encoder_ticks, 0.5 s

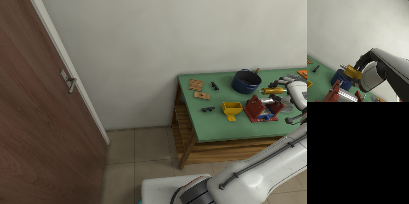R joints 70 45 86 80 83 -157, 550 -579 202, 76 -6 -65, 65 -4 76, 33, tips 21 38 176, 34 92 178, 9 93 177, -15 61 80, -31 59 72. Torso joints 502. Base. Head -5 48. Camera 19 146 767, 67 -6 -74, -9 -100 0
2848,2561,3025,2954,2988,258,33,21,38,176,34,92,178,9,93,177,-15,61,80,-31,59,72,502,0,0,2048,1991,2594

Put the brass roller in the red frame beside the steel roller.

2898,2669,2946,2896,3115,186,18,25,74,163,31,74,172,8,76,171,-15,61,79,-31,59,72,502,0,0,2048,1991,2594
